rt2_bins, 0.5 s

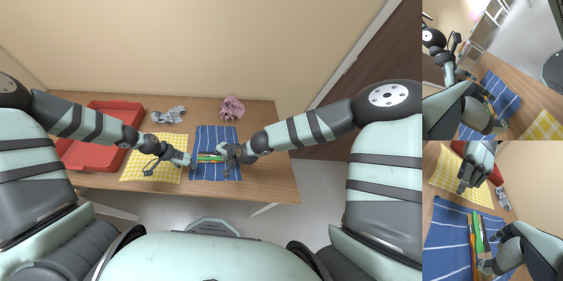R 427 -13 78, 5 0 -100, 73 68 4, 27, tips 13 12 104, 13 65 105, 5 37 63, -9 34 56. L 366 138 76, 8 0 -100, -2 100 -1, 28, tips 13 -12 104, 13 -67 105, 6 -36 62, -8 -34 56. Base. Head 5 55. Camera 126 7 639, 57 5 -82, 9 -100 0

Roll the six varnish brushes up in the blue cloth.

0 111 104 124 119 116 200 179 128 130 128 128 129 128 128 128 128 128 128 128 122 113 118 129 117 126 196 128 127 128 127 129 128 128 127 128 127 128 127 128 128 128 128 128
